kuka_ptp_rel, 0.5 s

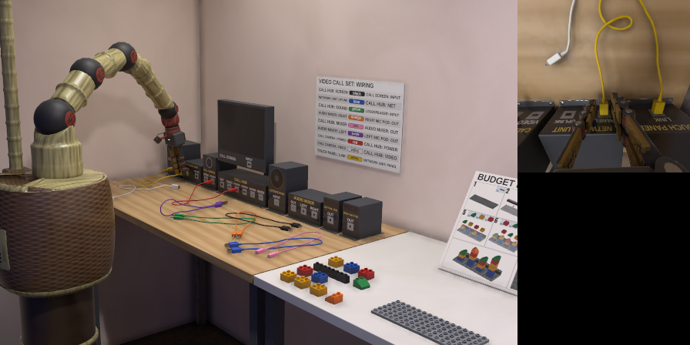R joints -27 54 11 64 -10 41 38, 760 332 855, 20 -2 -98, 7 100 -1, 32. Torso joints 248. Base. Camera -859 -1937 1451, 66 72 -21, 74 -68 0

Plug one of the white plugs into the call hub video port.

PTP_REL {A1 -0.16, A2 -12.81, A3 1.86, A4 11.03, A5 3.92, A6 -1.75, A7 -17.95}
